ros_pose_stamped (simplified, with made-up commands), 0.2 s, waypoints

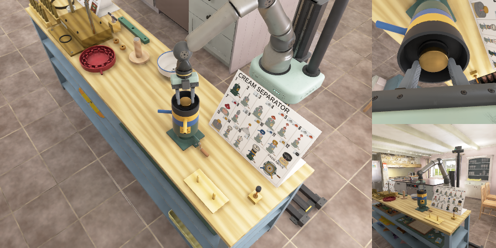R 612 -28 1060, 15 27 -95, -87 50 0, 50. Base. Camera 1159 660 2049, -38 -47 -80, -78 62 0
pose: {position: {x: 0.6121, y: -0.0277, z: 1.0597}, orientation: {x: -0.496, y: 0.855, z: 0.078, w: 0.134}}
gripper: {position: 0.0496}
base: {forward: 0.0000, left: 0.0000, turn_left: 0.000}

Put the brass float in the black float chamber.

pose: {position: {x: 0.6127, y: -0.0269, z: 1.0537}, orientation: {x: -0.495, y: 0.855, z: 0.078, w: 0.134}}
gripper: {position: 0.0399}
base: {forward: 0.0001, left: -0.0002, turn_left: 0.000}
